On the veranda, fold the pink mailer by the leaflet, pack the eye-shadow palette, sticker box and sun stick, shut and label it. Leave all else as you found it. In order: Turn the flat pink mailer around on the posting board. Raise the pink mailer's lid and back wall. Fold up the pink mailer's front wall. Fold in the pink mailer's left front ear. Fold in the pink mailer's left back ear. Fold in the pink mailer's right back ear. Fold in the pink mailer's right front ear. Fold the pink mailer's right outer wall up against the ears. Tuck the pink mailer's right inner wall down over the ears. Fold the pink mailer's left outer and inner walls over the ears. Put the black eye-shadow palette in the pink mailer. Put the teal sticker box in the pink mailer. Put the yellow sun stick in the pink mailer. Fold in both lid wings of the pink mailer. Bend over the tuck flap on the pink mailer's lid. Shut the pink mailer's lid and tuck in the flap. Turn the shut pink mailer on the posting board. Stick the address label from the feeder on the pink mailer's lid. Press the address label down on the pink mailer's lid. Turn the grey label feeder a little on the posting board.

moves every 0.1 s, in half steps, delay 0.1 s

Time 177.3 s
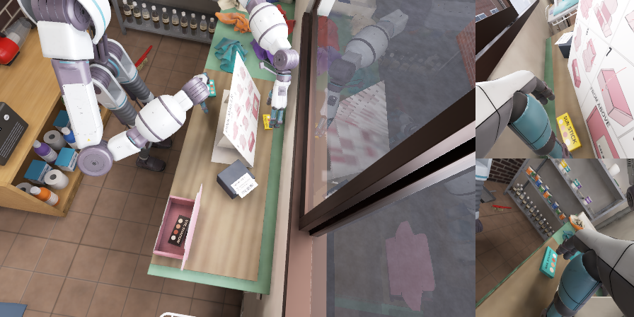C564 R489757458527595514489489599119t521482650i530634652m505634652e398741362 L568758437495600499489501599109t521507653i529377655m506377654e513679557

R504504568494496494500e535530551
R503504565494496494500e532530552
R503502565494496494500e532526549
R505502563495496492500e533522547
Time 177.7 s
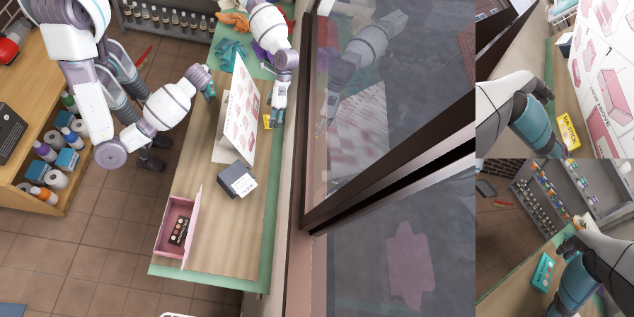C564 R490758472530595510486495599119t521482650i530634652m505634652e406747372 L568758437495600499489501599109t521507653i529377655m506377654e513679557

R504502556497496494500
R501504533
hold
R500498500500500500500
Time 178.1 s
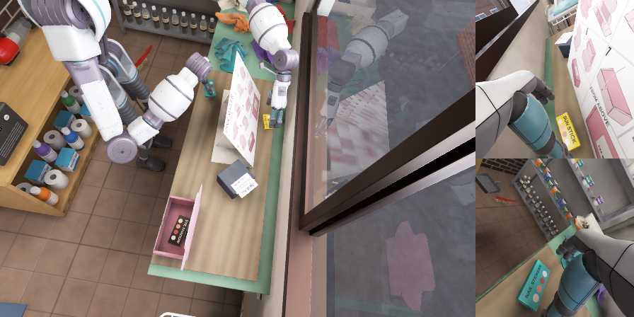C564 R492759481534594508483498599119t521482650i530634652m505634652e410749378 L568758437495600499489501599109t521507653i529377655m506377654e513679557

hold
hold
R502524504498498511500t500501500i500499500 L498524499
R506546506495498520500 L497548498
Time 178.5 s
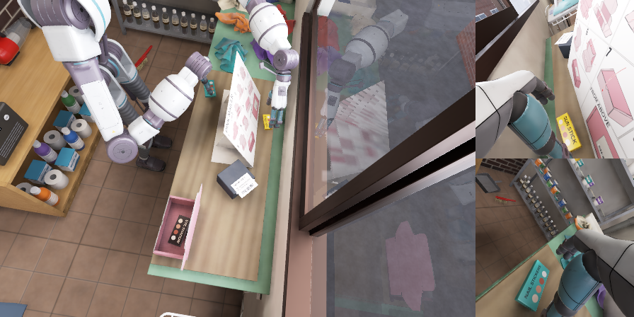C564 R491759481533594508483498599119t521482650i530634652m505634652e411749378 L568758437495600499489501599109t521507653i529377655m506377654e513680556

R506554506494498518500 L495562497
R503544502 L501548498e494522490
R500536500 L500536500e495514492
R497530498 L497530501e495514492
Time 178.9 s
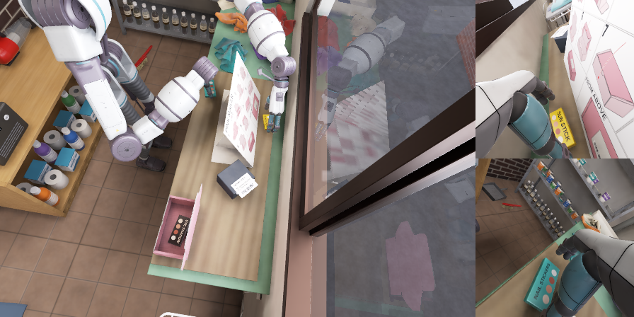C564 R492769482523597505482499598119t521483650i530633652m505634652e411750380 L568769437495600499489501599109t521507653i529377655m506377654e512685554

R498522499 L498526499
R500518500 L500520500
R500512500 L502512501
hold
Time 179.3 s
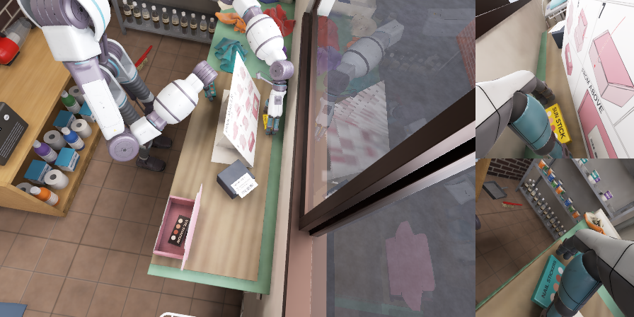C564 R492774482524597506482499598119t521483650i530633652m505634652e410750380 L567774436495600498489501599109t521507653i529377655m506377654e511688553

hold
R500500500t500501501i500498501m500498501 L500502500t500498500i500502500m499503500
Rt500501500i500499500m501500500 Li500501500m499502500
Rt500505501i500496501m500498500 Lt500493501i500504501m500503501
Rt500502501i500499501m500498501 Lt500489502i500507501m500505501
